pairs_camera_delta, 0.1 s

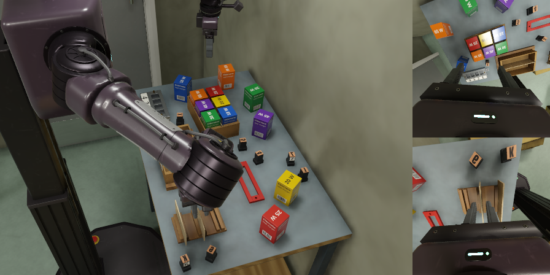R -17 212 1138, -1 71 70, -96 19 -21, 22. L 14 -307 1349, -1 71 70, -6 70 -71, 80. Base. Camera 1867, 1 -71 -71

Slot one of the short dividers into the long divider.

R: position x=+0 y=+17 z=+18 rotation rx=+0.2 ry=+0.0 rz=-0.1 | L: position x=+0 y=+0 z=+0 | base forward=+0 left=+0 turn_left=+0.0
